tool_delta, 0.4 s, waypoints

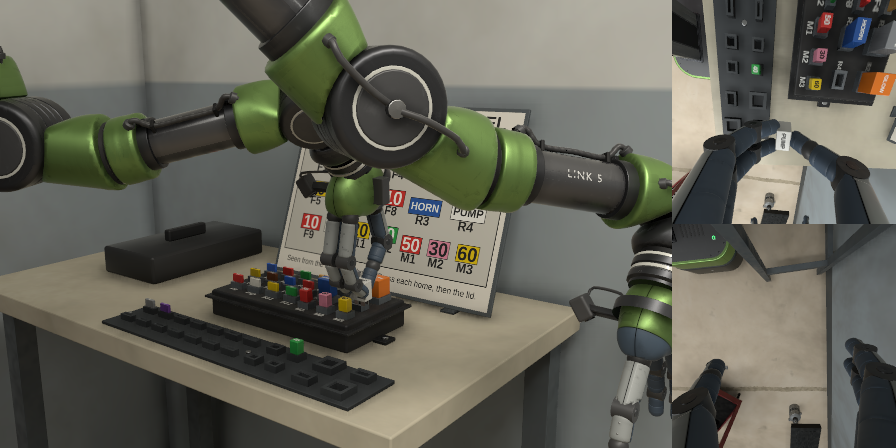R 303 370 687, 0 100 0, 66 0 75, 126, tips 0 -75 146, 12 74 147, -12 74 147. L 27 267 876, 3 100 5, 63 -6 77, 8, tips 0 12 144, 12 -13 146, -12 -13 147. Base. Camera 376, 0 22 98, 100 1 0

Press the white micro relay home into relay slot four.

R500500500 L560571508503500500492t500475487i500524488m500526487 B500500500
